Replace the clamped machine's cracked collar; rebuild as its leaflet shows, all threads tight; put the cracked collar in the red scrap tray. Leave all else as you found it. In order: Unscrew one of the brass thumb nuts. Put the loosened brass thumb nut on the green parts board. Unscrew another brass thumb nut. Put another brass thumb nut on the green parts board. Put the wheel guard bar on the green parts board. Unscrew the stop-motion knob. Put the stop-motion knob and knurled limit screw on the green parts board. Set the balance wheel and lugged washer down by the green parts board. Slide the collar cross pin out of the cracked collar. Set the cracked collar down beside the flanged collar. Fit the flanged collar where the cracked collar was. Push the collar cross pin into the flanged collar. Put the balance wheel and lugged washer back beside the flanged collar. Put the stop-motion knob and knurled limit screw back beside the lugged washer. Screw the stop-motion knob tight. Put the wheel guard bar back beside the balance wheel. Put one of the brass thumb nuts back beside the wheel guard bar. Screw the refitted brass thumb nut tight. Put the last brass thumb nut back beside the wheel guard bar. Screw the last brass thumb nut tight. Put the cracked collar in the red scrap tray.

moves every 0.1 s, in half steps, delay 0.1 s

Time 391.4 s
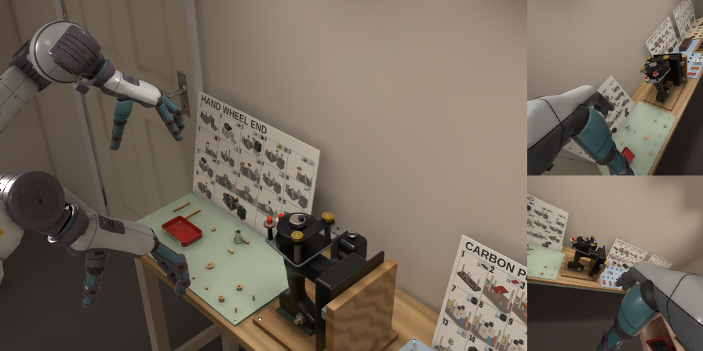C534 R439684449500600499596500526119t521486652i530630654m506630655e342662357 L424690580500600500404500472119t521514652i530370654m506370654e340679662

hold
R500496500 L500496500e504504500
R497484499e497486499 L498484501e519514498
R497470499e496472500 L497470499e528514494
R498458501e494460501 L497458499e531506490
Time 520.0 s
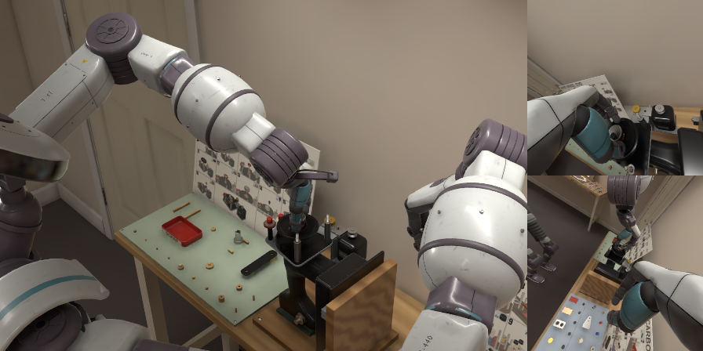C534 R567694475510599486443517580004t522540653i524576655m508554593e530671372 L508716536500600502486502401038t522471653i534413655m509413655e417635577

Lt500496500i500505500m500505500
Lt500501500i500505500m500505500
Li500502500m500505500
Lt500495499m500501499
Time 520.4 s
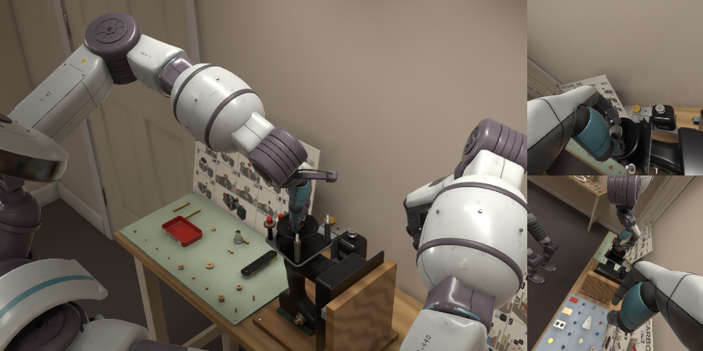C534 R566694475510599486443517580004t522540653i524576655m508554593e530671372 L508716536500600502486502401029t522469653i534419655m509419655e417635577

Lt501488498i500502499m500502498
Lt501487497i499503498m500503498
Lt501490498i499504499
Lt500490498i499505499m500505499
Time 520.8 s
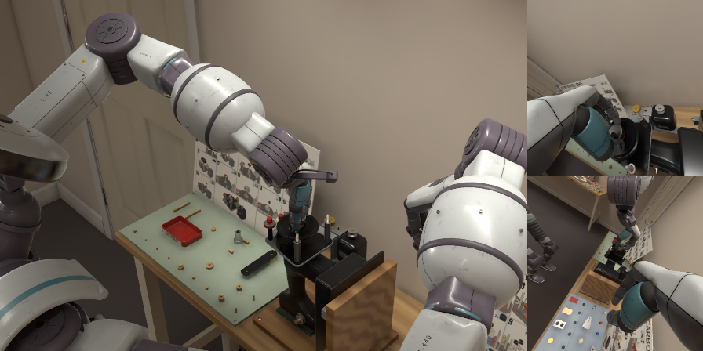C534 R566694475510599486443517580004t522540653i524576655m508554593e530671372 L508716536500600502486502401027t522467653i534419654m509420654e417635577

hold
hold
Lt501489498m500505498
hold
L500494500i499505499
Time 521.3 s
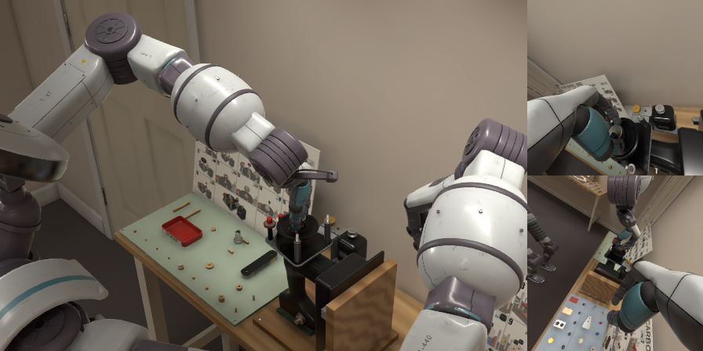C534 R566694475510599486443517580004t522540653i524576655m508554593e530671372 L508716536500600502486502401027t522467653i533419654m509420654e417635577

L500484500t501488497
L500474500m500506498
L500470500i500506498e492482497
L496460502t501487497e488476497
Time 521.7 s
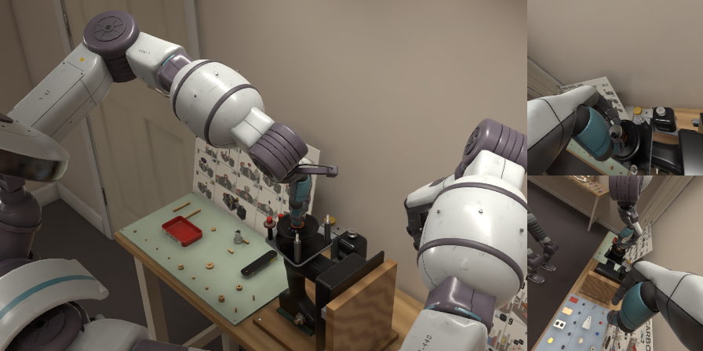C534 R566694475510599486443517580004t522540653i524576655m508554593e530671372 L508712536500600502486502401027t522467653i533419655m509420654e417634577

L492450506500502500500i499507498m500507497e478472501
L480456518500514500500e457478520
L462472533498528501500e432490543
L449486546498536501500e411500559
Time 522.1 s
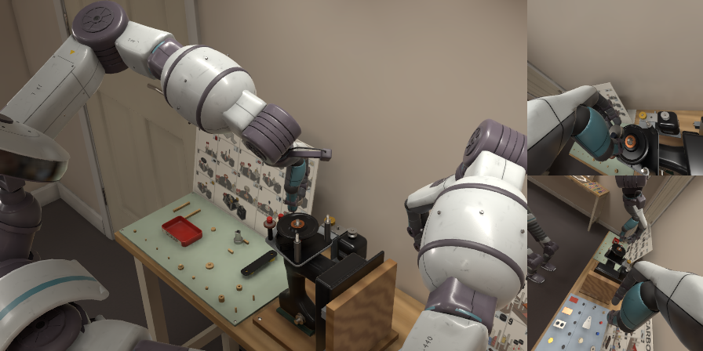C534 R566694475510599486443517580004t522540653i524576655m508554593e530671372 L505704538500600502480502402026t522467653i534420654m509420654e412629578

L443492553499538498500e399504563
L443496553499540498500e394512561
L444496550500540500500e392518557
L443496549500540500500e387524555
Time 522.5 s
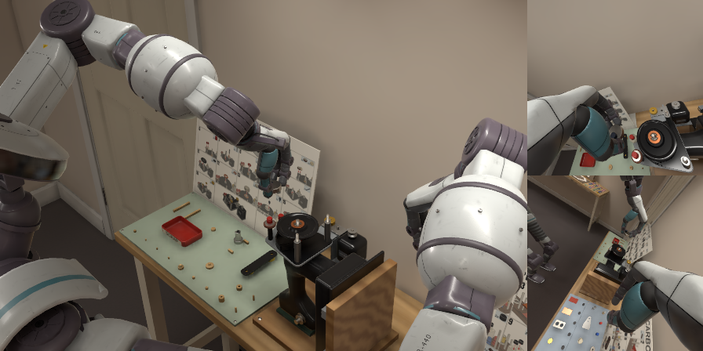C534 R566694475510599486443517580004t522540653i524576655m508554593e530671372 L494702548501600501454502411026t522467653i534420654m509420654e392630590

L443496549497540499500e384530550
L444500550497540499500e383534543
L446506550498540501500e387538537
L451516543500540500500e398546532
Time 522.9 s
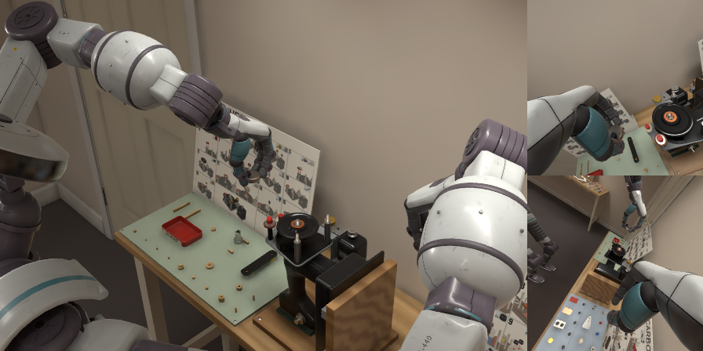C534 R566694475510599486443517580004t522540653i524576655m508554593e530671372 L482702558501600501430502428026t522467653i534420654m509420654e369635600

L459530535499540498500e408548525
L468548526497538499500
L474564521497538499500
L482586513498540501500
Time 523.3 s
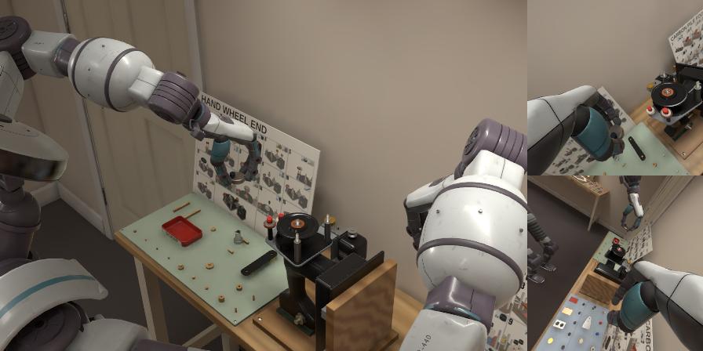C534 R566694475510599486443517580004t522540653i524576655m508554593e530671372 L474709565501600501413502451026t522467653i534420654m509420654e350645606

L487602506500540500500e463560515
L493612499499538498500e481560511
L496614495497538499500e487558510
L499614494497538499500e496558511
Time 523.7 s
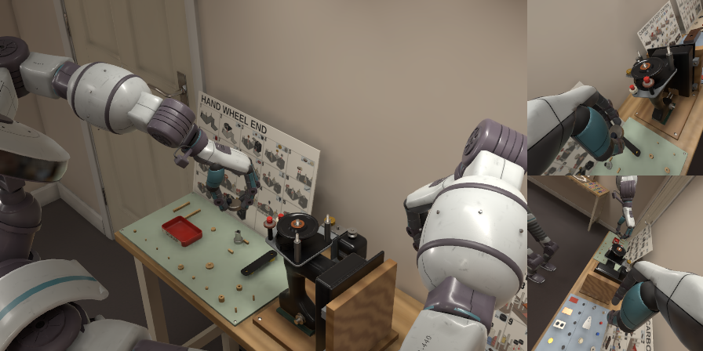C534 R566694475510599486443517580004t522540653i524576655m508554593e530671372 L472730566501600501403501477026t522467653i534420654m509420654e343658609

L497618495497538499500e503554507
L497616495499536498500e509550505
L497616495499536498500e515546504
L500606496499534498500
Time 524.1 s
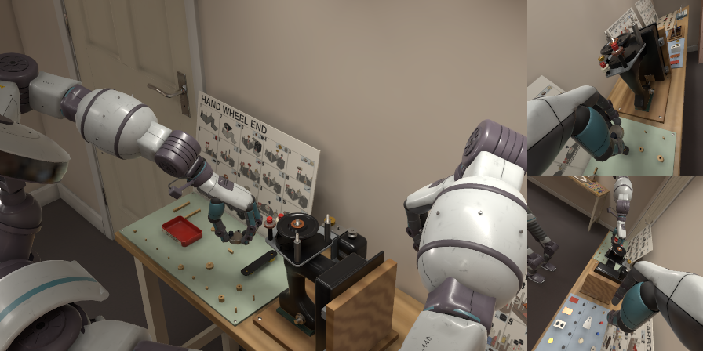C534 R566694475510598486443517580004t522540653i524576655m508554593e530672372 L471754564501600500400501504026t522467653i534420654m509420654e343668610

L497602495498530501500
L498590496498524501500e525530502
L499578498499522498500e524524500
L499564498499516498500e520522500
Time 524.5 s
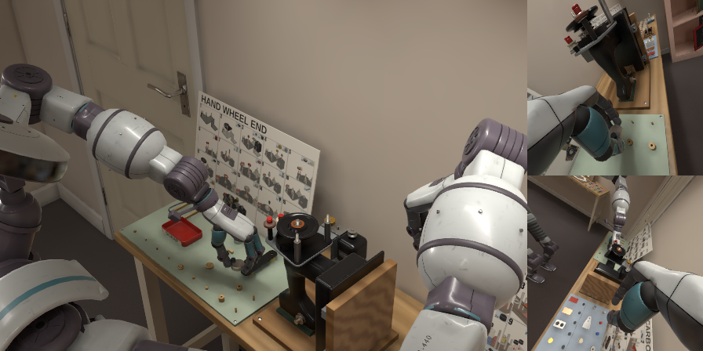C534 R566694475510598486443517580004t522540653i524576655m508554593e530671372 L471772564501600500403501523026t522467653i534420654m509420654e348676611

L498554496500508500500e513526500
L499540498500504500500e509522500
L500528500e504516500
L500516500e504506500
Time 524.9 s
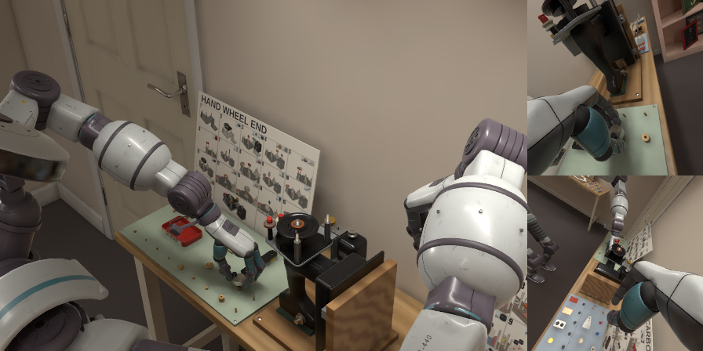C534 R566694475510598486443517580004t522540653i524576655m508554593e530671372 L471784563501600499405501531026t522467653i534420654m509420654e351681611

hold
hold
hold
hold
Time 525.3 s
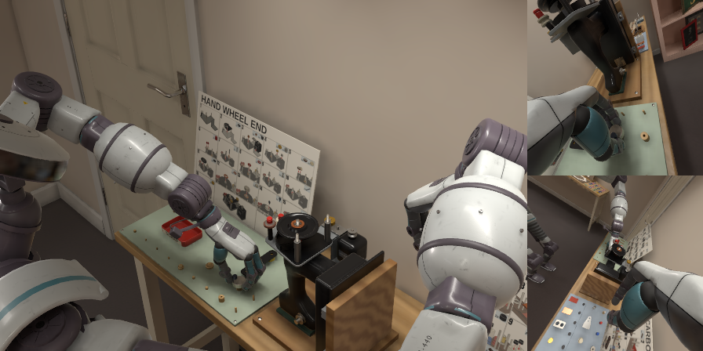C534 R566694475510599486443517580004t522540653i524576655m508554593e530671372 L471786563501600499405501531026t522467653i534420654m509420654e352681611

hold
L501502502
L501506502t502486497i499506499m499506498
L500510500
L500510500
L500508500
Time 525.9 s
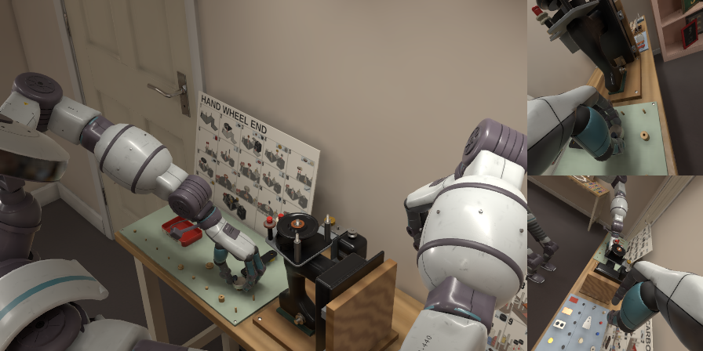C534 R566694475510599486443517580004t522540653i524576655m508554593e530671372 L471787563501600499405501531026t522466653i534419655m509420654e352682611

L500508500
L500500500
hold
L500500500
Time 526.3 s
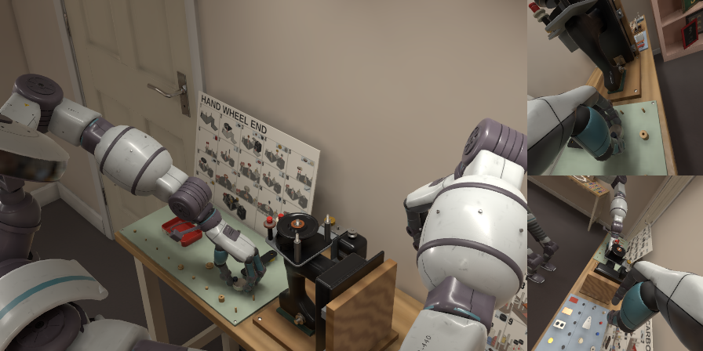C534 R566694475510599486443517580004t522540653i524576655m508554593e530671372 L471788563501600499405502531026t523466653i534419655m508420654e352683611

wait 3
Lt500489497i499506498m500505498
Lt500495499i500502499m500502499
Lt500501500i500499500m500499500
hold
Li500499500m500499500
